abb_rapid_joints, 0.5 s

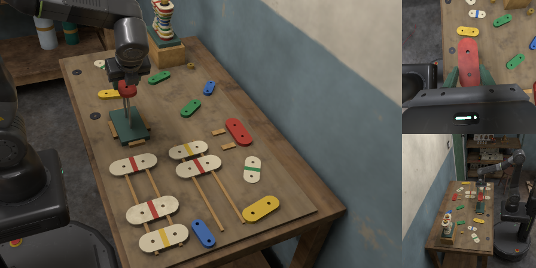R joints -2 11 98 32 74 79, 400 72 196, -2 51 -86, 100 5 0, 49. Torso joints 372. Camera 250 -843 823, 29 69 -67, 93 -36 4
MoveAbsJ [-2.2,10.6,98.2,32.2,74.2,79.3], vmax, fine, tool0;
g_MoveTo 49.0;
Set_torso [372.0];

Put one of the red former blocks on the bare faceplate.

MoveAbsJ [-2.0,14.5,101.9,33.6,67.9,74.8], vmax, fine, tool0;
g_MoveTo 36.0;
